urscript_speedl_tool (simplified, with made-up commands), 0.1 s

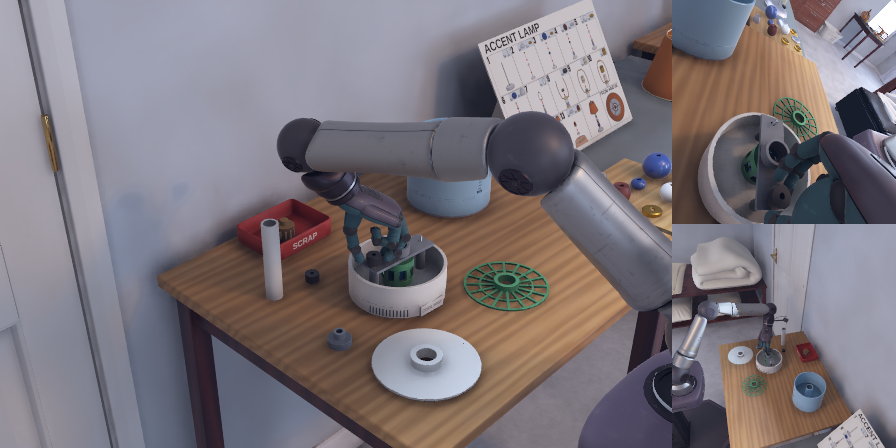R 41 771 1189, -3 100 -2, 96 3 27, 29, tips 15 25 124, 23 68 125, 6 68 125, -10 41 62, -22 39 56. Base. Camera 867, -1 52 86, 100 2 0

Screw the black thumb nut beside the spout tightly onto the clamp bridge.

speedl(in_tool([-0.004, -0.005, 0.001, -0.06, -0.03, -2.10]), a=5)
rq_move(179)
set_thumb([0.000, 0.000, 0.000])
set_index([0.000, 0.000, 0.000])
set_middle([0.000, 0.000, 0.000])
set_ring([0.000, 0.000, 0.011])
set_little([0.000, 0.000, 0.000])
set_base([0.000, 0.000, 0.00])
